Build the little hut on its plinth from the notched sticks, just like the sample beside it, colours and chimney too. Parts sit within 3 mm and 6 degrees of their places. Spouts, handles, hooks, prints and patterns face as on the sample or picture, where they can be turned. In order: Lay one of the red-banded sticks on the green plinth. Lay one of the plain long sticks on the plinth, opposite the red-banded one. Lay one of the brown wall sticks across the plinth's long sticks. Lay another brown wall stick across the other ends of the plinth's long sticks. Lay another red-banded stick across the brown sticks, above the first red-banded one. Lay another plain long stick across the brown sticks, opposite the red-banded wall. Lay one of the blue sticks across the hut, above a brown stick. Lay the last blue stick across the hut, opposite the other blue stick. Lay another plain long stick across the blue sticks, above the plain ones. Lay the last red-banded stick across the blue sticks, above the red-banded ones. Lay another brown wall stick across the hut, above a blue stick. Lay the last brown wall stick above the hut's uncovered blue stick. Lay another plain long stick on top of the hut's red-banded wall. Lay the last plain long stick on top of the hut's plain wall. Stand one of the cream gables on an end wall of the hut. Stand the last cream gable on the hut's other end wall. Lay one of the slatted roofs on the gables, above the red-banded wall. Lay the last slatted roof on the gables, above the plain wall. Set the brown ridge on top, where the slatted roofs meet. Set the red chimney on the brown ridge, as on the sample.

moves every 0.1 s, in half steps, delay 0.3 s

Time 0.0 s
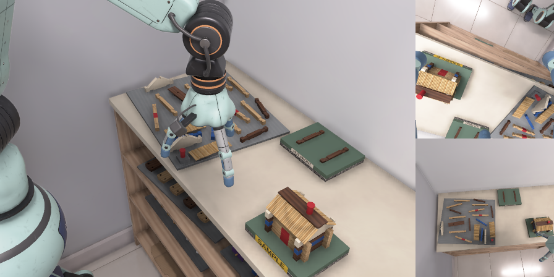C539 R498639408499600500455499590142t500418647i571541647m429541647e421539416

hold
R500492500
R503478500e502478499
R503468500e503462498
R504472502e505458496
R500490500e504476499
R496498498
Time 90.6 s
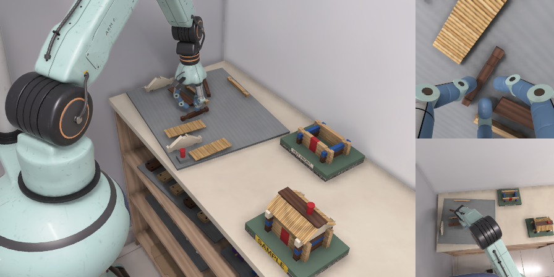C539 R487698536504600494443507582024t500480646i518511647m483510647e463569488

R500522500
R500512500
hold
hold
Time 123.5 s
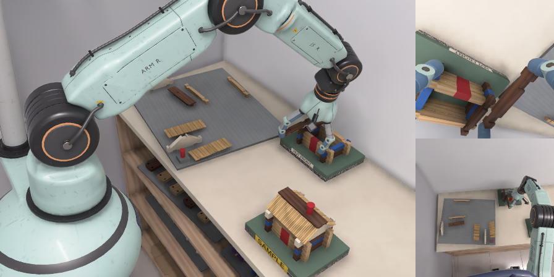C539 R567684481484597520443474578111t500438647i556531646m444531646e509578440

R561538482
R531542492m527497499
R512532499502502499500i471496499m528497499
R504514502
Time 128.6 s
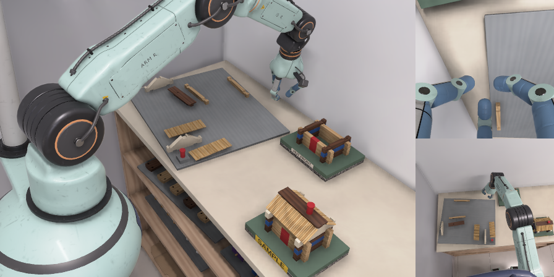C539 R553683532497598520400496509024t500478646i516509646m484509646e498584464

R452508573498468487500t500499501i503502502m496502502
R451508574498468487500
R449510576496466488500
R449518576496470488500t500499501
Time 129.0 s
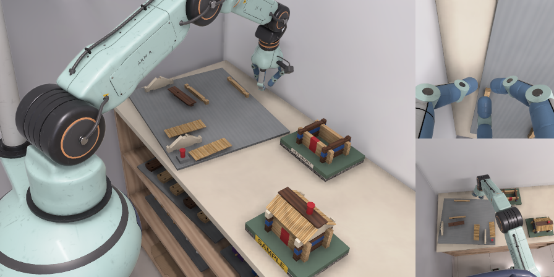C539 R542685547502598519401505484016t500482645i513507645m487507645e491587473

R448530577497472490500
R457544562498480494500i501500500
R469552546499488496500
R482544526500494497500
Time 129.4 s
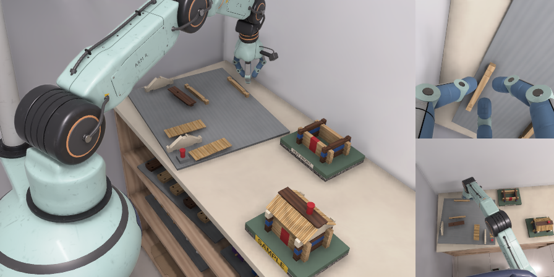C539 R532687562507598517408513463022t500481646i516510647m483509646e484596482

R493530510
R500516503
hold
hold
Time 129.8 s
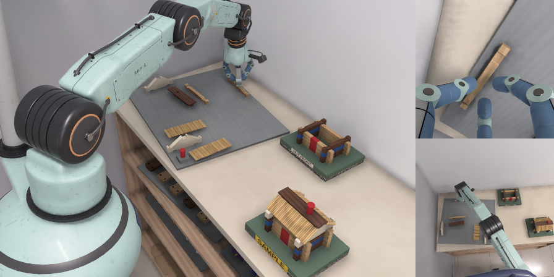C539 R525697572508598517413515453023t500480647i517510647m483509646e480610488

hold
R499512498500502500500
R499522498
R499520498
R500514500
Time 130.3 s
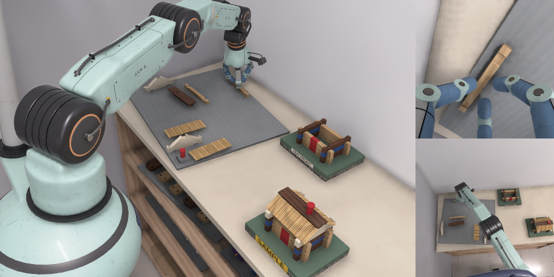C539 R525698572509598517413516453023t500480647i517510647m483509646e480612488

R503512500
R503510500
hold
hold
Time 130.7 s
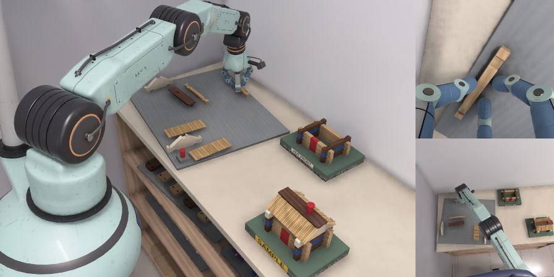C539 R525702572509598517413516454023t500480647i517510647m483509646e480614489

hold
R501502502t500505500i496498500m504498500
R501504502500502500500
R500506500t500505500i496498500m504498500
R498506501t500500499i495497500m500500499
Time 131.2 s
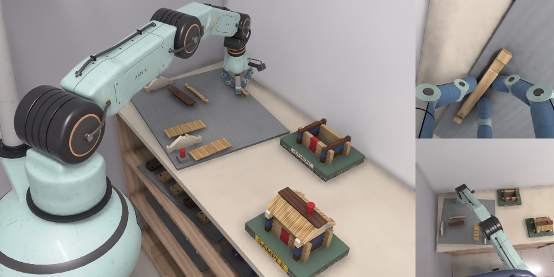C539 R525704572509598517413516454023t500480647i517510647m483509646e480615489

R498506501m499500500
Rt500503499i498499499m502498499
Rt500508497i494496496m507495497
R498500501t500512495i489494493m512493494
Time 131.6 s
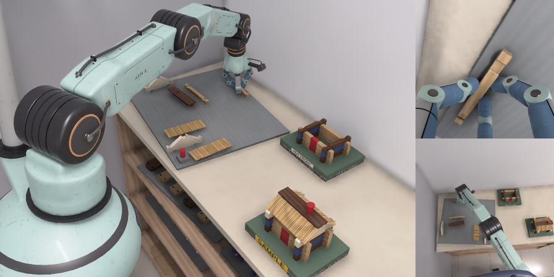C539 R525704572509598517412516455018t500483647i515509647m486509647e480616489

R500480500t500514494i488492493m513492493
R502456496500502500500i490492494
R511438482500514503500
R519434466499526506500
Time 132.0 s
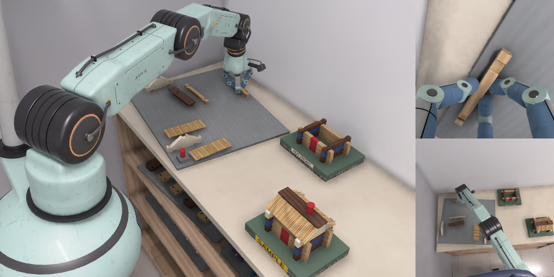C539 R525704572509598517412516455012t500484647i510508645m490508645e480616489

R523450460500532507500
R521468462499536508500
R519484466498536507500
R519488468498536507500
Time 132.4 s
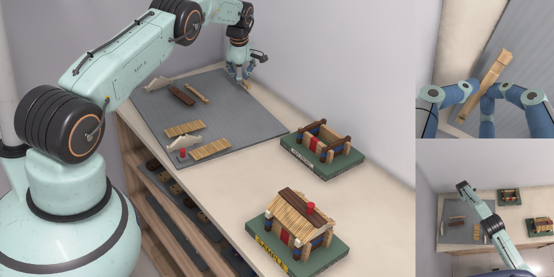C539 R527692568509598516408514464008t500485647i507508644m493508644e481604487

R517490470499538506500
R517494470499538506500
R519494468499538506500
R520496470498536507500
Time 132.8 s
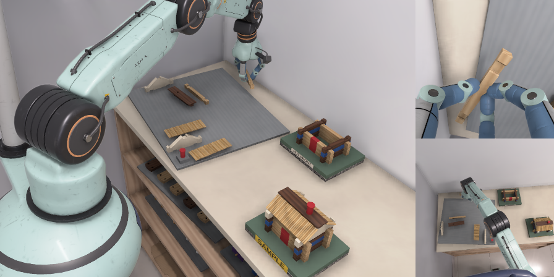C539 R532687560507599513401509490008t500485647i507508644m494508644e484597483

R517498470498536507500
R517498470498536504500
R519496468498538504500
R517496470498538504500
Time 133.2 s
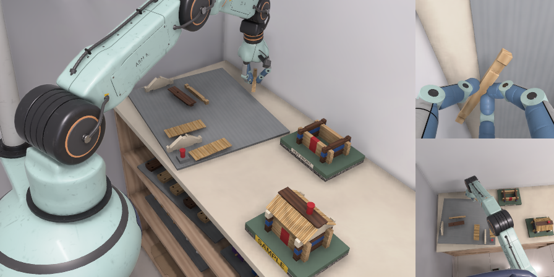C539 R536686554506599510402504518008t500485647i507508644m494508644e486594480

R519498468498538504500
R519498468498536504500
R517498470498536504500
R517498470498538504500
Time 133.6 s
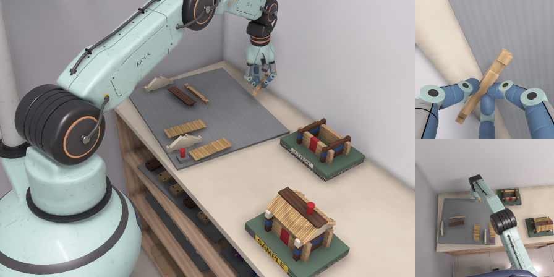C539 R540685547506600507411502545008t500485647i507508644m494508644e488592478

R519498468497536502500
R519498468497538502500
R517496470498538501500
R519496468498538501500
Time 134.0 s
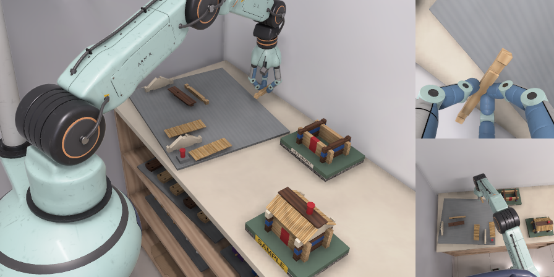C539 R544685540504600504427500568008t500485647i507508644m494508644e491590475

R519498468497536502500
R519500468497536502500
R517498470498538501500
R516496468498538501500
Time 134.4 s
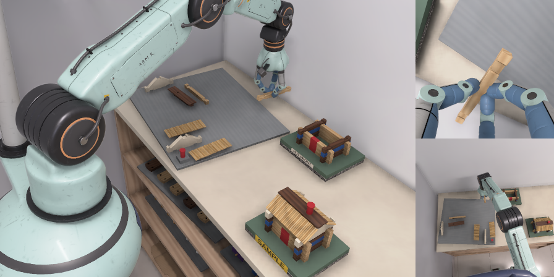C539 R548684534504600502449501586008t500485647i507508644m494508644e493588472

R517496470497538502500
R519498468496538501500
R519498468497536500500
R517496470497536500500m505492496
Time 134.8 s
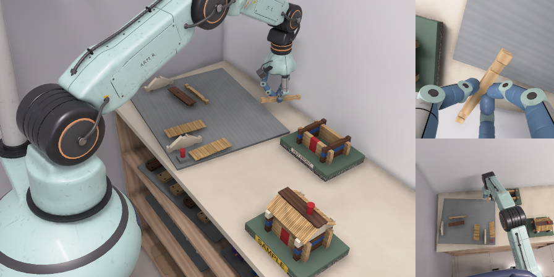C539 R552684527502600499475502597008t500485647i507508644m494508644e495588470

R519498468497538500500
R517498470497536500500
R517498470496536501500m507492495
R519498468494538499500
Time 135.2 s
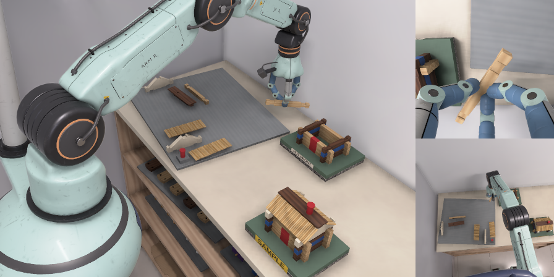C539 R555683521502600496499504600008t500485647i507508644m494508644e497587467

R519498468496536498500
R517496470496536498500
R517498470496536498500
R517498470496536498500
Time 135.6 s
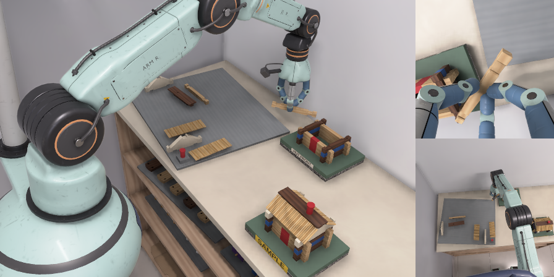C539 R560683513500600493531507595008t500485647i507508644m494508644e500588464

R519498468496538498500
R520500467496538498500
R521502464496536498500
R523502458496536495500
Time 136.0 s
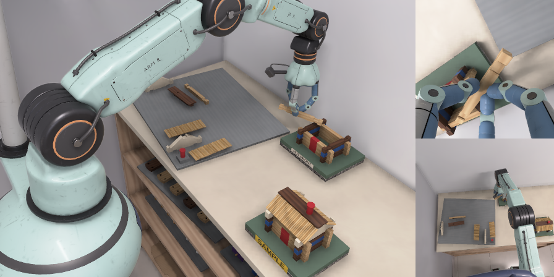C539 R564682506499599490555509583008t500485647i507508644m494508644e502588462

R527506450496532495500
R529512448496524498500
R523518460497514500500
R513520480499506498500
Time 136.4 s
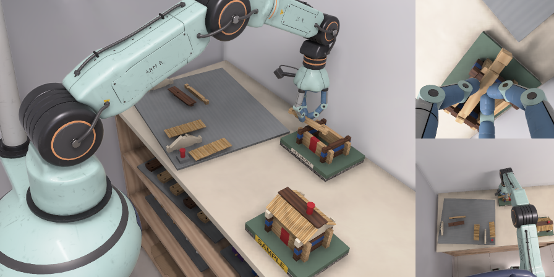C539 R569682498498599487577510563008t500485647i507508644m494508644e505588459

R505514494
hold
hold
hold
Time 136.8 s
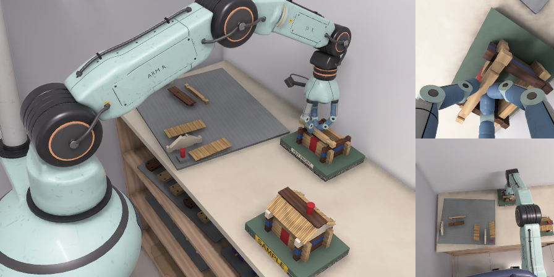C539 R574686490498599486584510553008t500485647i507508644m494508644e508590455

R500500500498502501500
R497504500497504502500
R497508500
R500510500
R500510500
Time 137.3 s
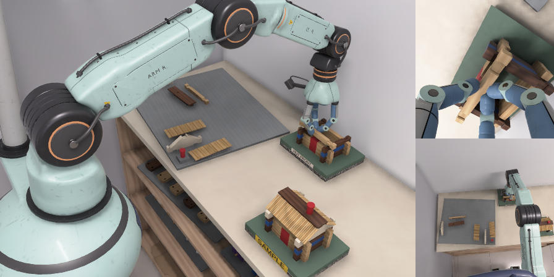C539 R574686490498599485584510553008t500485647i507508644m494508644e508591455

R500508500
R500504500
hold
hold
